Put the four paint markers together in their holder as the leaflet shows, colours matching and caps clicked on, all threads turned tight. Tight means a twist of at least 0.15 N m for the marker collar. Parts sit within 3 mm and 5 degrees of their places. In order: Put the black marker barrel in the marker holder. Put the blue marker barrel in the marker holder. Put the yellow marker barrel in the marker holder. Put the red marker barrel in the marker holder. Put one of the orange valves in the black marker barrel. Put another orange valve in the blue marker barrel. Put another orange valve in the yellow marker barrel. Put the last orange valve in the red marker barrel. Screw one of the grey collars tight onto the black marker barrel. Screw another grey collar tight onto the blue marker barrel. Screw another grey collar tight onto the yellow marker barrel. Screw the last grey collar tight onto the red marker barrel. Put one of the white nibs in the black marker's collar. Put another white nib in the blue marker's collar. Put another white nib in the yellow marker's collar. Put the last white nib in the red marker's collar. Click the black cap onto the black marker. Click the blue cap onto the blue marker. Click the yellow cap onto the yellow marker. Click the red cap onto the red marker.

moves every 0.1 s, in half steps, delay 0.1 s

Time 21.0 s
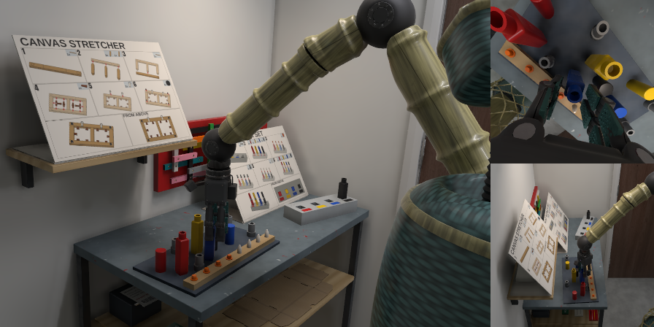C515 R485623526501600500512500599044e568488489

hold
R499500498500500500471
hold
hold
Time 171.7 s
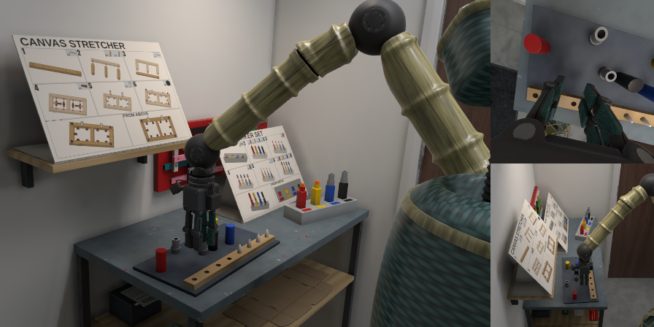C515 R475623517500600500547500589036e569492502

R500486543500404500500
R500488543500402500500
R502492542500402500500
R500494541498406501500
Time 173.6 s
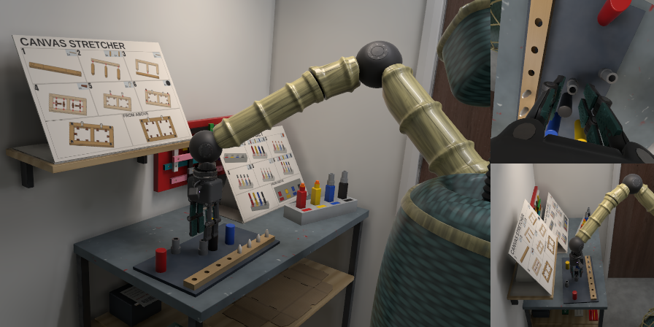C515 R476625534500600500418500558036e581511536

R500534500
R499536498
R499530498
R500518500
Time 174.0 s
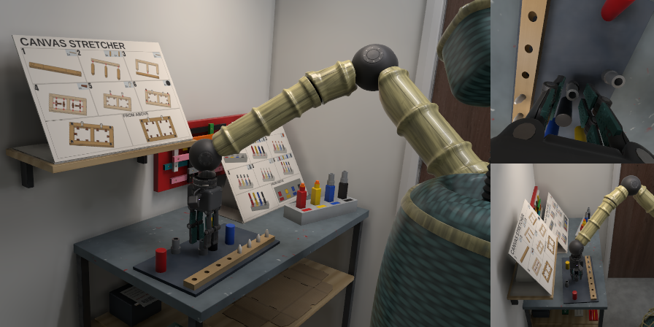C515 R476633534500600500418500558036e578514537

R500508500
hold
hold
R502498499500500500464
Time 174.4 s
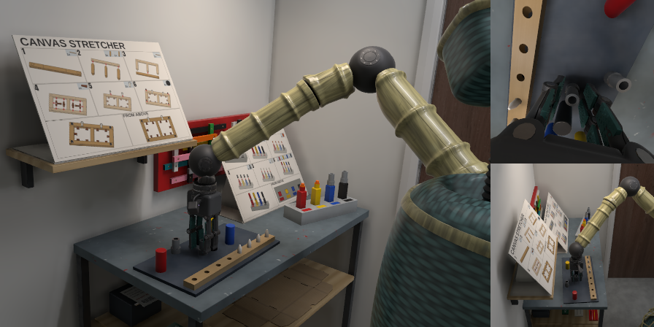C515 R476635534500600500418500558036e578514537

hold
hold
hold
hold
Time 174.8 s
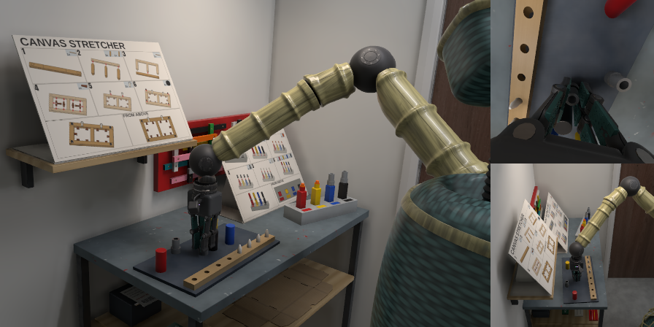C515 R476634534500600500418500558017e578514537

hold
R500486500
R500468500500498500500
R500440500500494500500
R504424505500492500500e535480501
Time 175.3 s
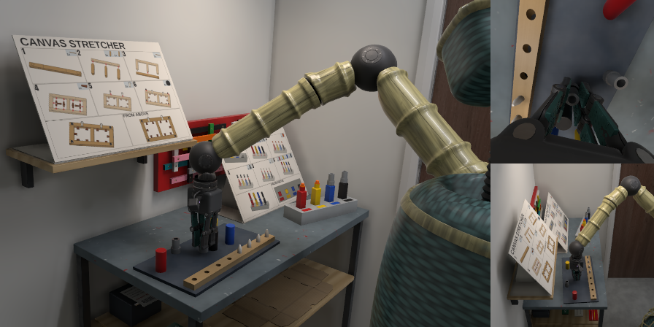C515 R476630534500600500418500557017e581511536

R522428521500492500500
R541442542500492500500
R558460558499490498500
R572472570499490498500
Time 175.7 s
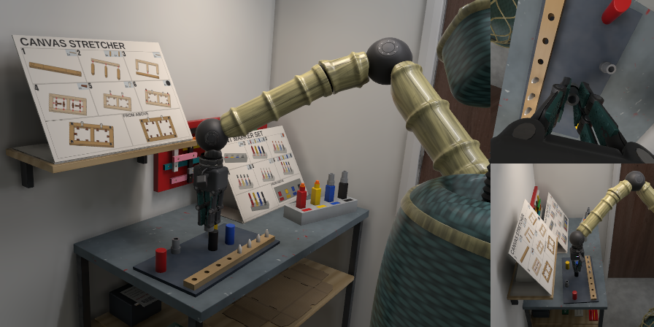C515 R481617539500600500415499552017e590508538

R578478574499490498500e587504538
R576478575500490500500
R576476575500490500500
R575478573500490500500
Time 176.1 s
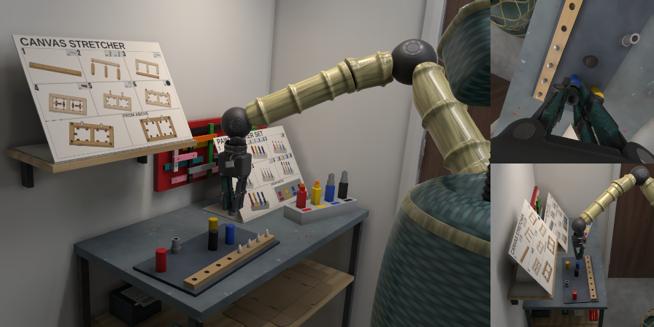C515 R497611555500600500411500545017e608508545

R576478575501490497500e581512523
R576476575501490497500
R576478575499490498500
R576478575500490500500
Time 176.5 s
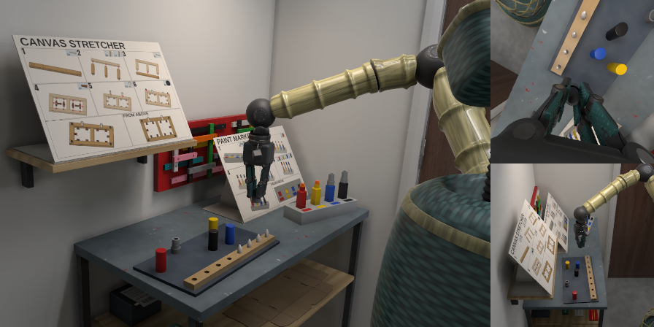C515 R516605573500600500407500537017e630512550

R576476575502490499500e575520515
R576476575502490499500
R576478575499490498500
R575478573499490498500
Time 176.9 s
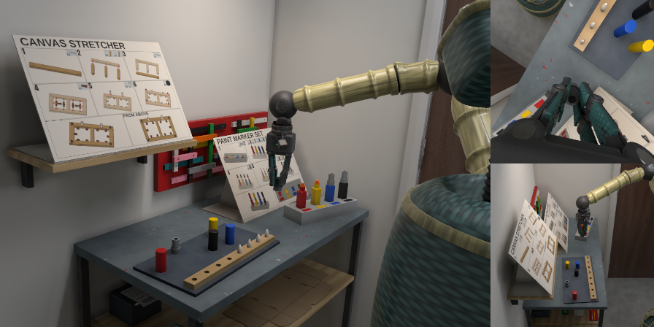C515 R531601587499600500405499531017e643515553

R575478573502490499500e559522508
R576476575502490499500e558526509
R576476575502490499500e552524505
R573480574502490499500e545522503
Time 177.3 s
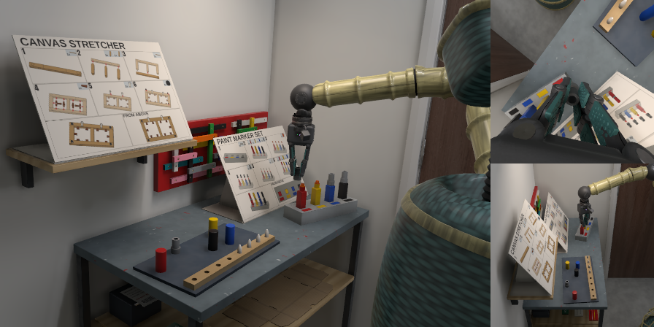C515 R548596603499600499403500524017e656520554

R565486564501490497500e536520505
R557496555499492498500
R538514541500494500500
R522528523502496499500
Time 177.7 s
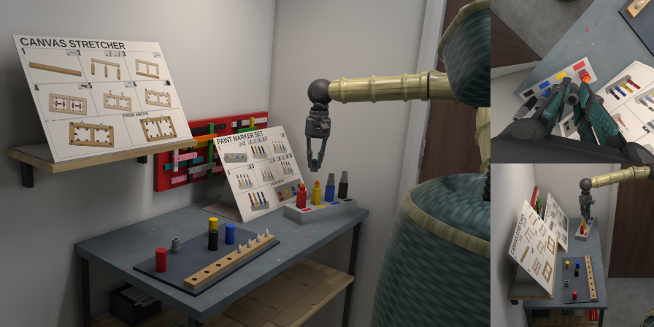C515 R564594618500600499401500516017e666526555

R510528509
R500520500
R497508499
R499502498
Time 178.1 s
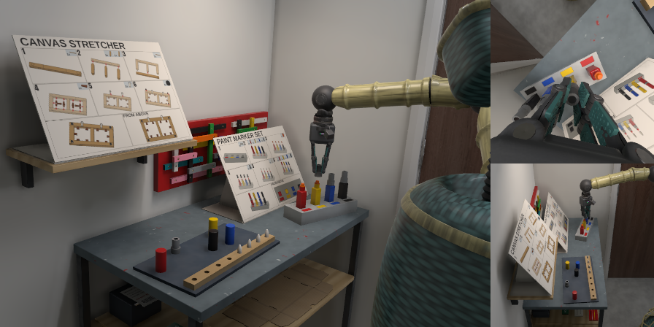C515 R566600620500600500401500515016e667527556

hold
hold
hold
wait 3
R500504504
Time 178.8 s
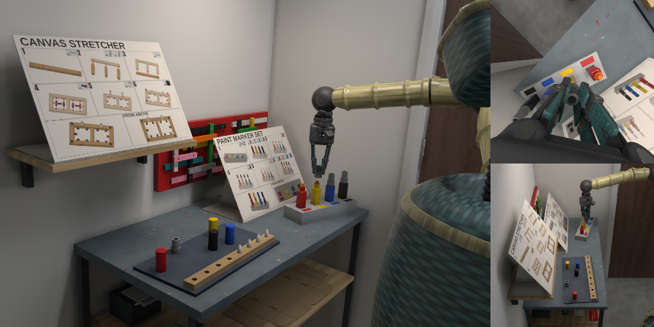C515 R567600620500600500401500515016e667528556

R501510513
R500518517
R502524514
R501528508
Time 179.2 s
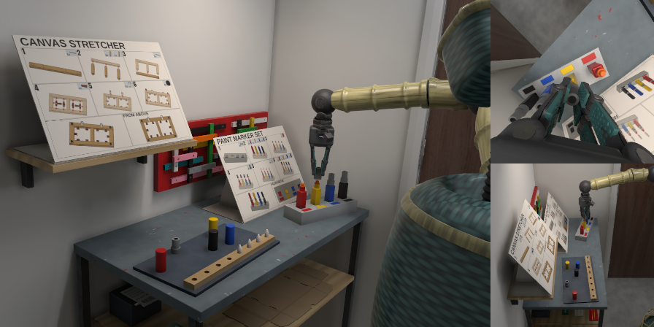C515 R567603624500600500401500515016e666529557

R501528502
R499522498
R499514498500506500500e502508504
R499504498500544500500e497496499
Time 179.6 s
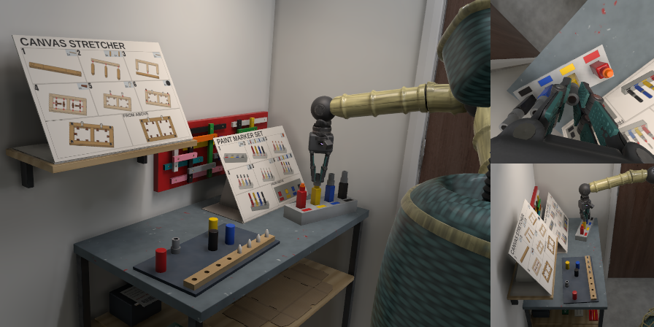C515 R567608624500600500401500516016e666530558

R499500498500586500500
R499500498500604500500
R499500498500608500500e481468484
R499500498500608500500
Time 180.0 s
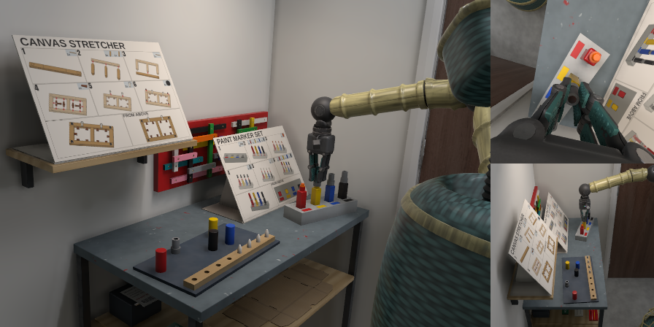C515 R567608624500600500429500570016e663526557

R500500500500608500500e476466484
R499500498499608498500
R499500498501608497500e470462480
R499500498501608497500
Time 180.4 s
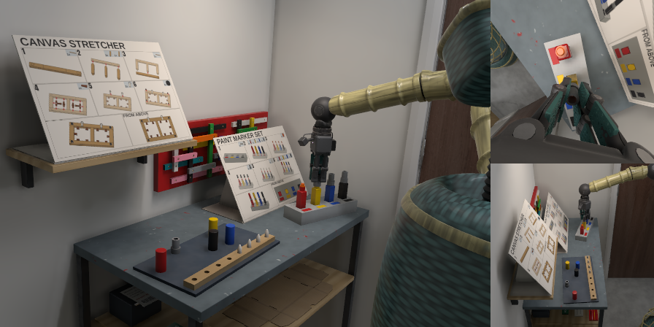C515 R567608624500600500512500599016e657517552

R500500500500608500500
R500500500500608500500e459460474
R500500500501608497500
R502500499501608497500e449460471
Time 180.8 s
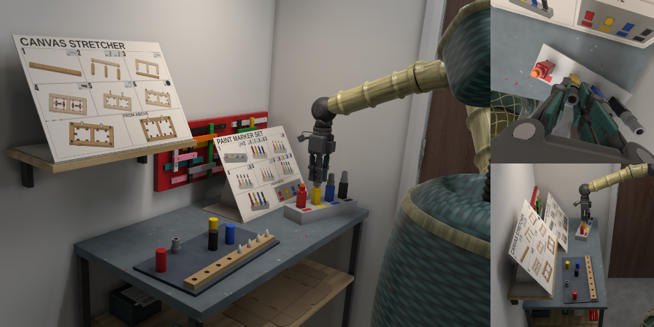C515 R567609624499600500580501560016e647508546

R502500499501608497500
R502500499501608497500e442462470
R500500500501608497500
R500500500501608497500
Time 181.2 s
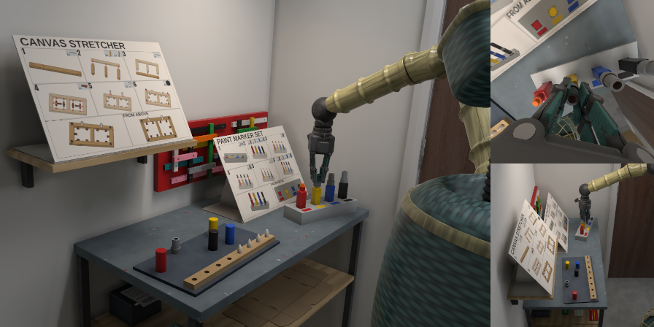C515 R567609624499600500599501483016e636500540

R502498499501608497500e427470465
R502498499501608497500
R502498499501608497500e424478466
R499498498500608496500
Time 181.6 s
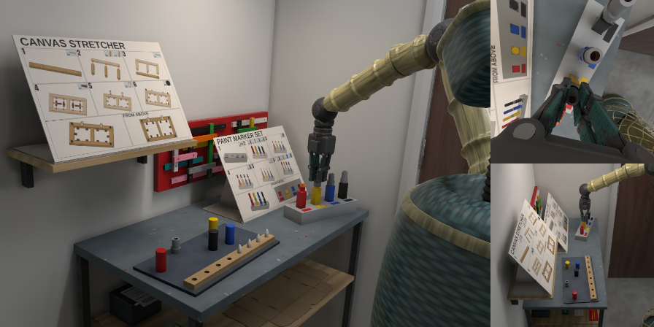C515 R567609624499600500555500417016e621494533

R499498498500600496500e422488467
R499498498501562497500
R502498499501522497500
hold
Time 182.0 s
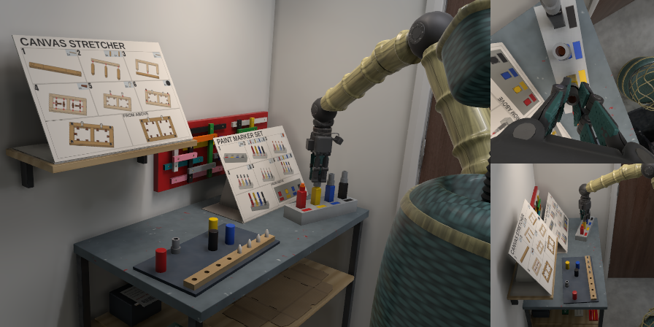C515 R567609624499600500510500400016e610492528

hold
hold
R499498498500484500513
R500500500500464500500
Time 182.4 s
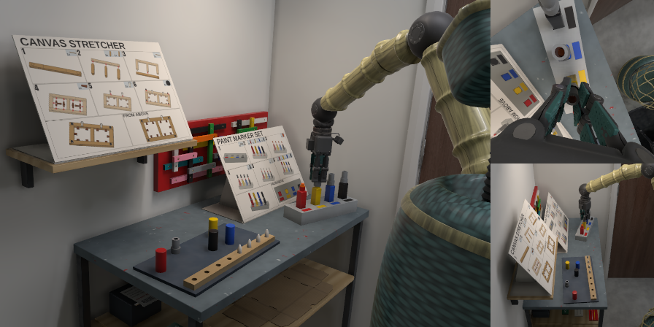C515 R567609624499600500514500401020e611493529

R502500499500434500500
R499500498500408500500e566512529
R499500498500396500500
R500500500500392500500e573524535
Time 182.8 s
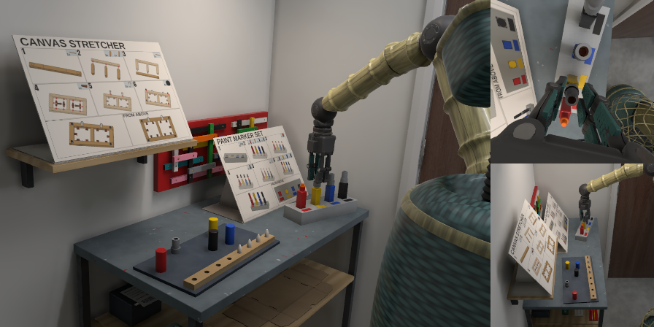C515 R567609624500600500569500428030e624495534

R498498501500392500500
R499498498498392501500e570530534
R499498498498392501500
R500500500498394501500e562538535
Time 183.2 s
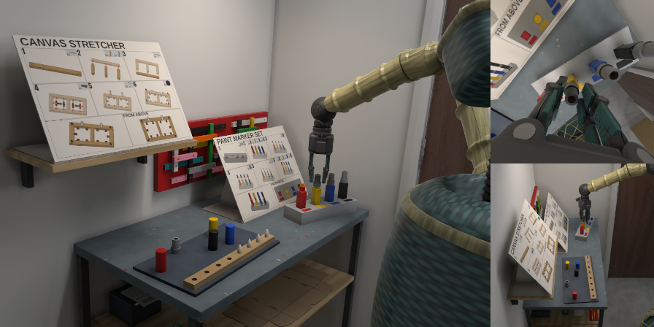C515 R567608624500600500600500501030e638501541

R497500499500394500500
R497500499500392500500e554542532
R499500498498392501500
R500500500498394501500
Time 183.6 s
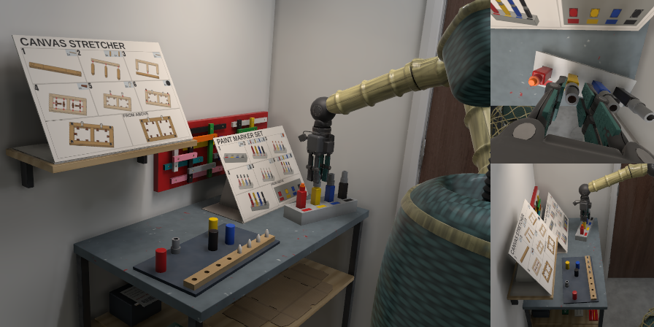C515 R567608624500600500568500573030e650510548

R499500498498394501500e540542525
R497498497500392500500
R499500498500392500500
R499500498498394501500e531542524
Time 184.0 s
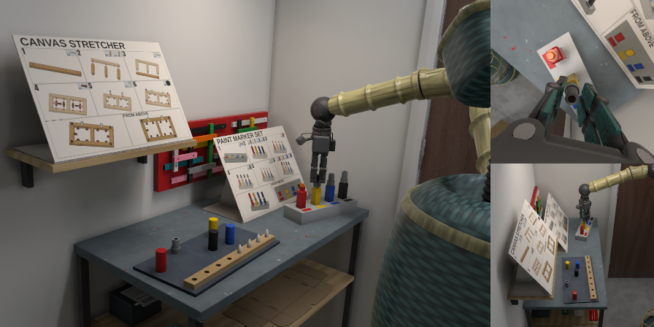C515 R567608624500600500495500600030e658518553

R499500498498394501500
R500500500498392501500
R497500499498392501500e522538517
R497498499500392500500
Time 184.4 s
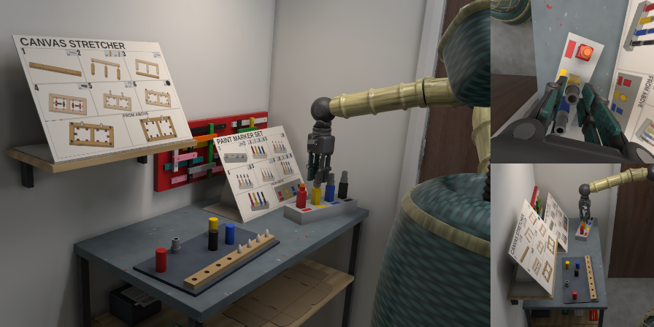C515 R567609624500600500424500565030e663527557

R500500500500392500500
R499498498498392501500e517532515
R499498498498394501500
R499500498500394500500
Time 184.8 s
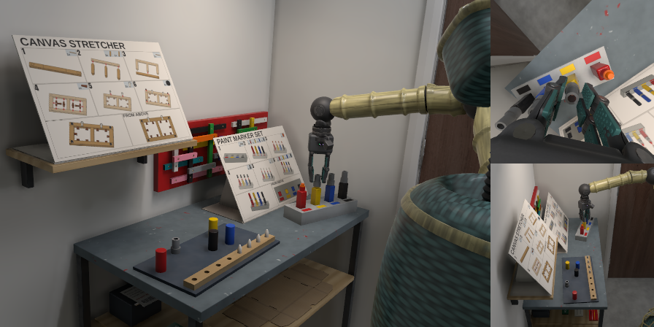C515 R567608624500600500400500490030e667533560

R499500498500392500500e513530510
R499500498498400501470
R500500500498436501500
R498498501500484500500
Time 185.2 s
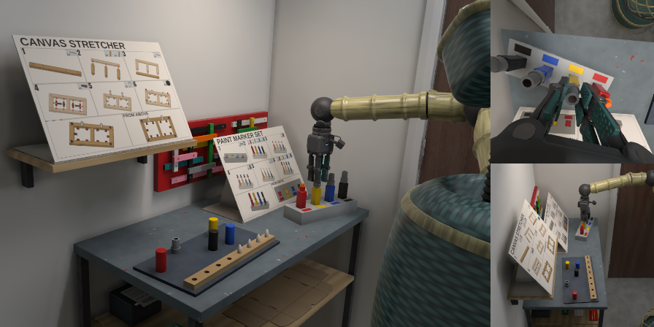C515 R567609624500600500426500433017e668538561

R499498498502540499500
R499498498502584499500e495482493
R499498498500602500500
R499498498500604500500
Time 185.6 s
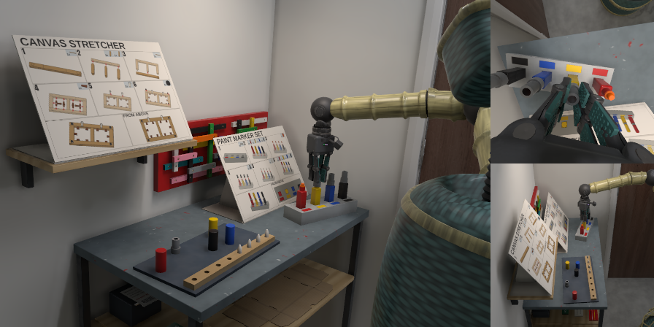C515 R567609624500600500404500473017e667535560

R499498498502606499500e489474489
R499498498502606499500
R500498500500606500500
R499498498502606499500e483468485
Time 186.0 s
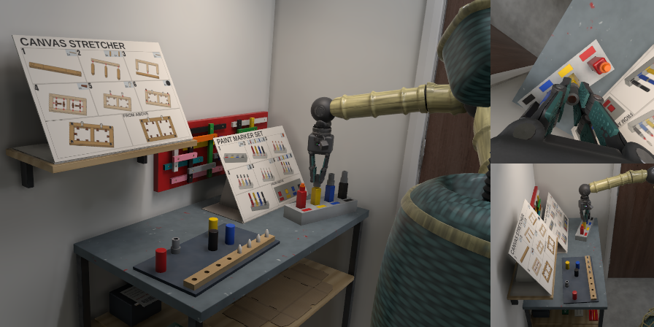C515 R567609624500600500409500541017e666531558

R499498498502606499500
R499498498502608499500
R500498500502610499500e475462482
R499498498501610497500
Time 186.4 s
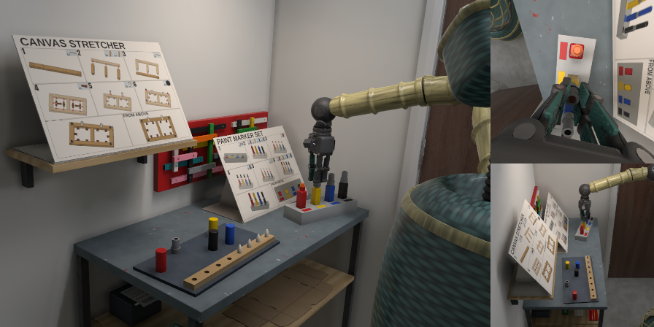C515 R567609624500600500477500597017e660521554

R500498500502610499500
R500498500502610499500e467460477
R499498498501612497500
R500498500501612497500
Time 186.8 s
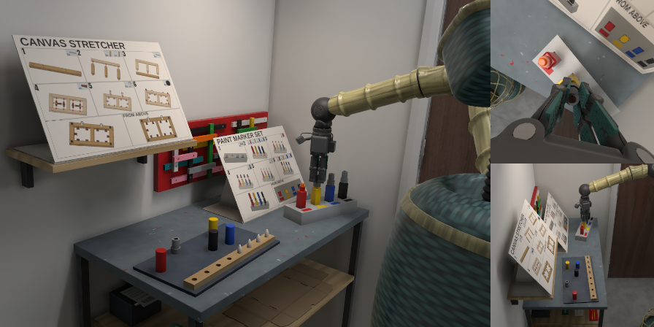C515 R567609624500600500547500588017e655515551

R500498500501610497500e454458473
R502496499502610499500
R502498499502610499500
R501498497501610497500e438462465
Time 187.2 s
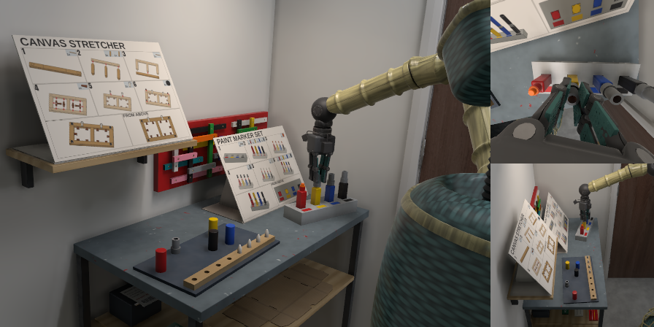C515 R567609624499600499599501515017e642503543

R499498498501610497500
R502496499501612497500e430466466
R502496499501612497500
R499498498501610497500
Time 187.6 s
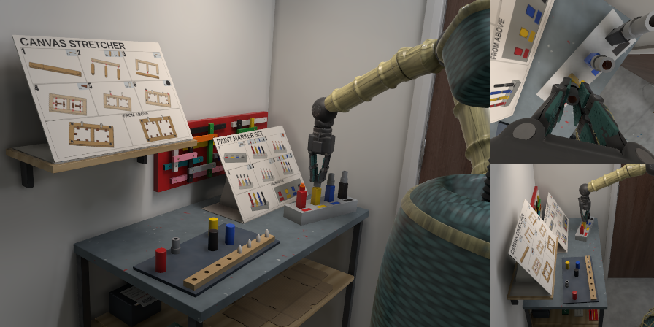C515 R567609624499600500577501436017e628496536

R499498498501610497500e421478465
R502498499501610497500
R502498499501582497500
R500498500501536497500
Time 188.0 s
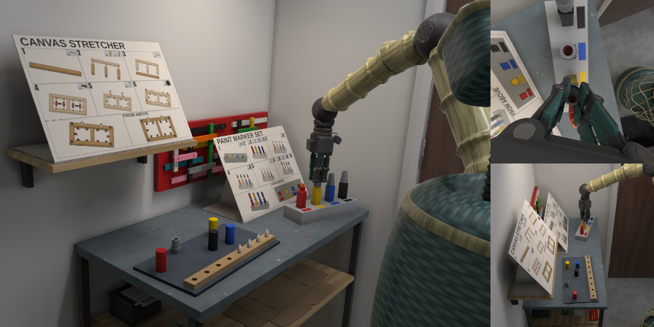C515 R567609624499600500518500402017e616493531

R500498500499508498500
hold
R502500499
R501500497501500497513
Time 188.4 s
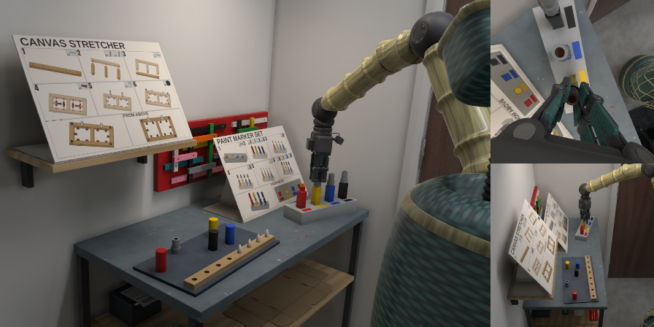C515 R567609624499600499509500400017e612493529

R501500497501490497500
R499500498500474500500e521504509
R500500500500446500500
R500500500500416500500e561512527
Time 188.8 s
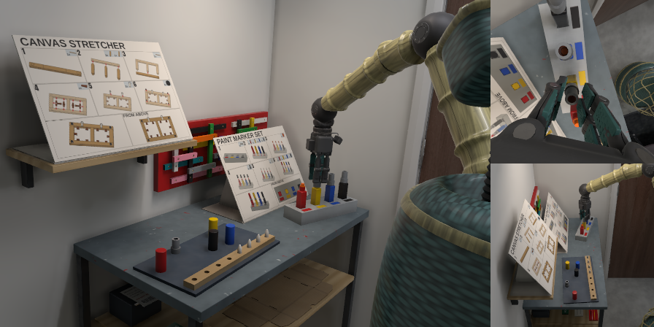C515 R567609624500600500530500405030e616493531

R497498499500398500500
R500498500498394501500e575524534
R500500500498394501500
R499500498498392501500e571532536
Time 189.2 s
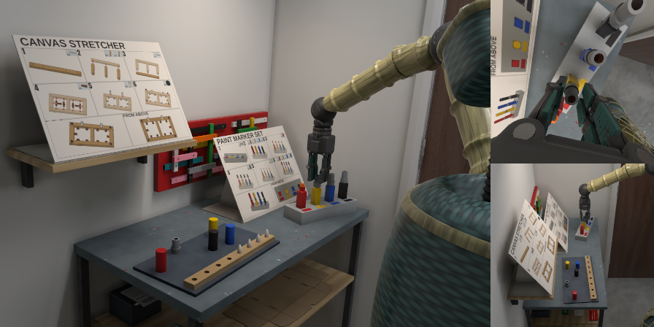C515 R567609624500600500589500454030e631498538

R497498499500392500500
R499498498500392500500
R499500498498394501500e561540533
R497500499498394501500
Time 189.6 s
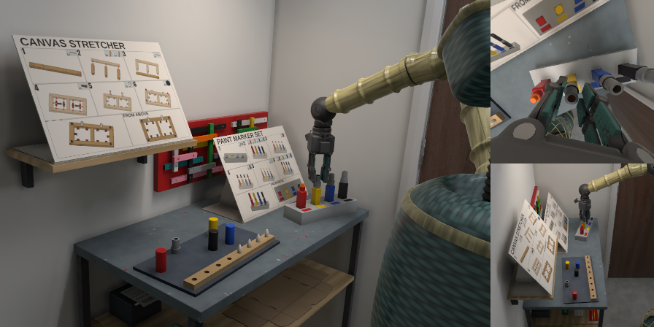C515 R567608624500600500595500532030e644505544

R500500500498394501500
R497500499498392501500e546544529
R497500499498392501500
R500500500500394500500
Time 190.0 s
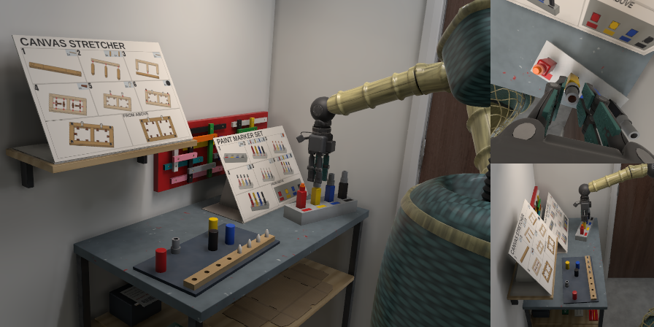C515 R567609624500600500542500591030e654514551

R499500498501394502500e537540522
R498498496498392501500
R501500497498392501500e528542521
R498500501498392501500
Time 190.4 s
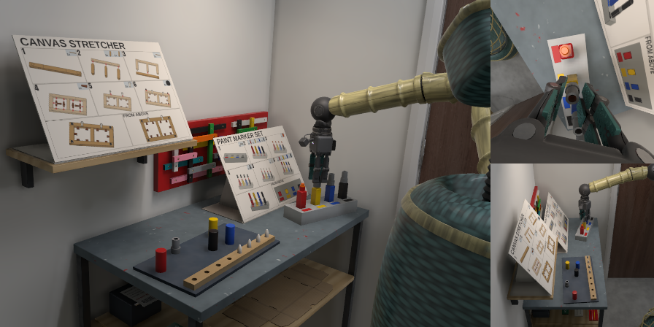C515 R567608624500600500463500593030e661523555

R499500498500392500500e523538519
R499498498500392500500
R499500498498394501500
R497500499498394501500e516532513
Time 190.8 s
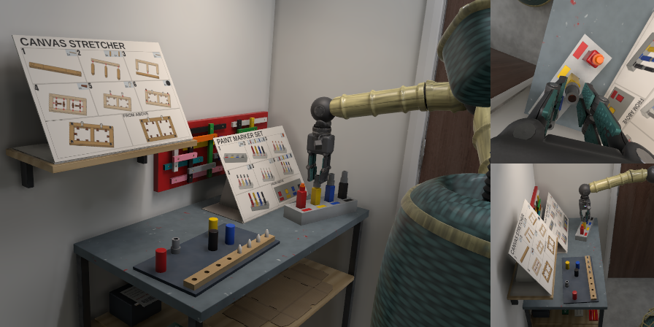C515 R567609624500600500412500547030e664529558

R497500499500392500500
R499500498500392500500
R499498498498394501500e513530512
R499498498498396501500
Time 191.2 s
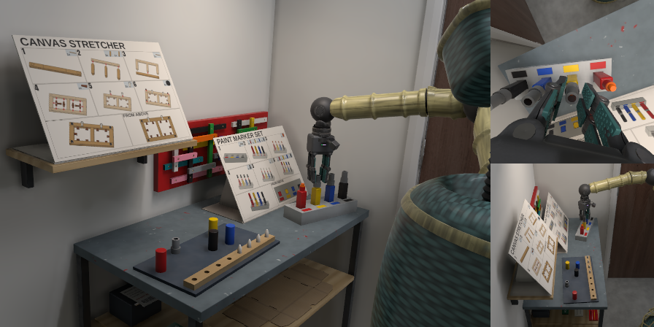C515 R567609624500600500408500460030e668536561

R500500500500420500470
R500500500500460500500
R499498498500512500500
R499498498500566500500e496490495
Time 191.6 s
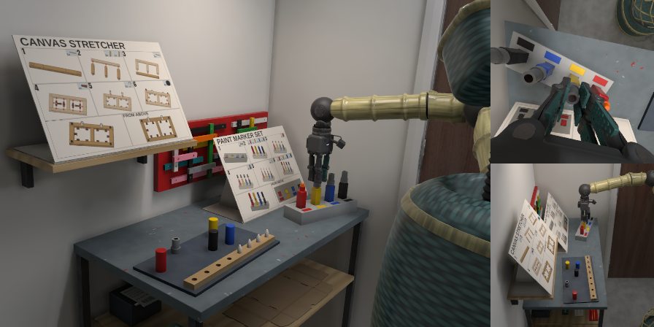C515 R567609624500600500425500434018e669538561

R499498498500596500500
R499498498502604499500
R499498498502606499500e489472489
R499498498502606499500
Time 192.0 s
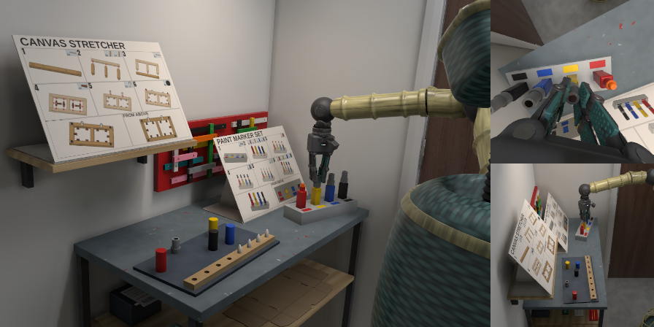C515 R567609624500600500400500503018e667533559

R499498498500606500500e489474489
R499498498500606500500
R499498498502606499500
R499498498502608499500e481466484
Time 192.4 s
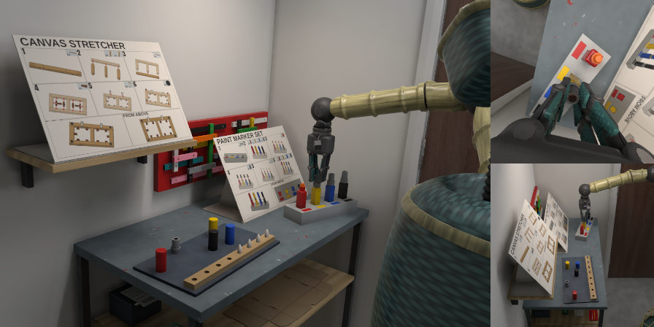C515 R567609624500600500432500573018e663526557

R499498498502608499500
R500498500500610500500e475464482
R500498500500612500500
R499496498502610499500e470462480
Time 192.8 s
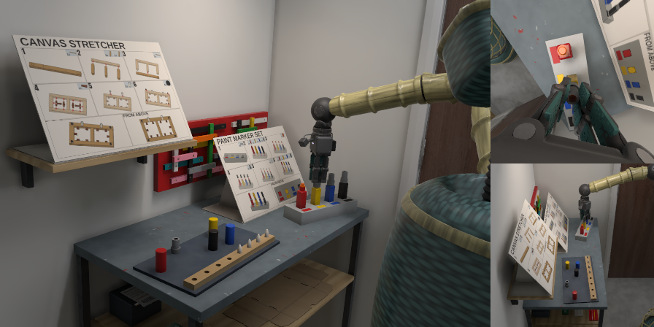C515 R567609624499600500508501600018e658519553

R499496498501610497500
R499498498502610499500
R499498498502610499500e459458474
R500498500502610499500
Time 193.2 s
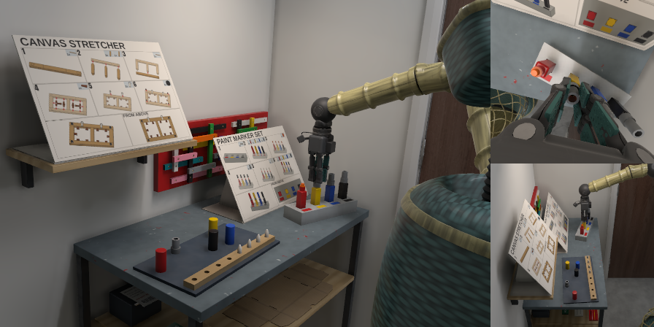C515 R567609624500600500572500570018e652512549

R500498500502612499500e449460471
R500498500501612497500
R502498499501610497500
R502496499501610497500e436464466
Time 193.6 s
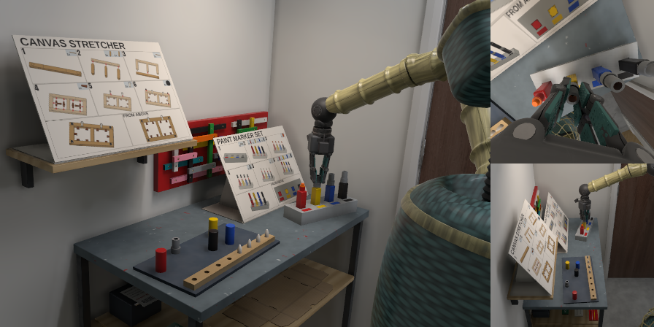C515 R567609624499600500599501483018e638501541

R501496497501610497500
R499498498501610497500
R499498498501610497500e423474465
R500498500501610497500
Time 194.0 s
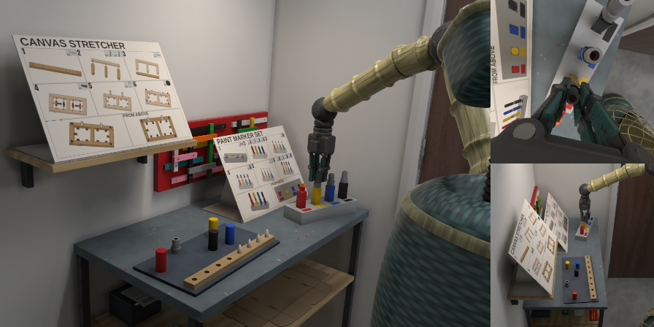C515 R567609624499600500563500422017e627496536

R502498499501600497500e429484469
R502498499501560497500
R502498499501520497500
hold
